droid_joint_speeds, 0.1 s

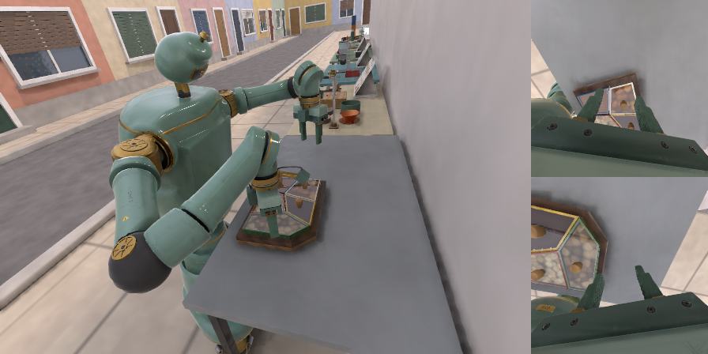R joints 87 53 -65 125 140 -134 -86, 418 -222 142, 0 0 -100, 44 -90 0, 55. L joints 102 40 -72 113 148 -135 7, 451 164 200, 0 0 -100, 88 -47 0, 55. Torso joints 254. Base. Camera 604 -649 561, -34 79 -52, 94 32 -14

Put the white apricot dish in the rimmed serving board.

[-0.01, 0.00, 0.01, -0.01, 0.00, 0.00, -0.01, 0.50, -0.06, 0.43, 0.07, -0.01, 0.04, -0.10, -0.38, 0.50, 0.000, 0.000, 0.000, 0.00]
